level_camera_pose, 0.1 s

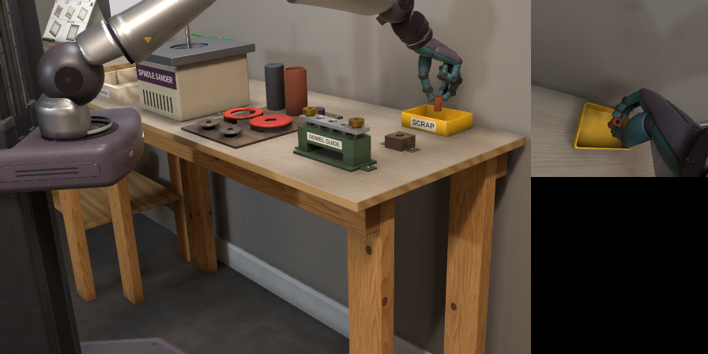R 358 346 1402, 0 100 0, 95 0 30, 14, tips 15 33 123, 25 61 125, 6 62 125, -10 43 56, -22 41 51. Base. Camera 421, -2 34 94, 100 6 0
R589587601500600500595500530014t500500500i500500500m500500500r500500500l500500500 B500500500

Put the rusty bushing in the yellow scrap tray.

R589592600500600500595500530000t503525490i497487495m500490495
